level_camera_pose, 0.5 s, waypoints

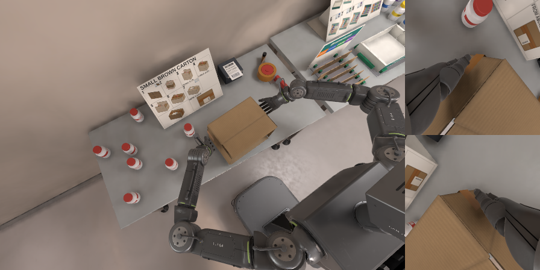R 217 899 432, -84 27 -46, 7 91 40, 24, tips 47 87 62, 22 120 81, 4 128 86, -15 122 82, -33 103 72. L 10 899 291, 74 27 61, 40 -91 -9, 24, tips 46 -87 62, 22 -120 82, 3 -128 86, -15 -122 82, -34 -103 71. Base. Camera 1061, -7 95 32, 100 8 0
R554725358416527454507591540024t500500500i500500500m500500500r500500500l500500500 L503725323574527561540409491024t500500500i500500500m500500500r500500500l500500500 B500500500

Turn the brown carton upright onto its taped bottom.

R559727352410521462488572568024t501500500i500501500l500502497 L507727317569521569559428464024m500501501l500501500
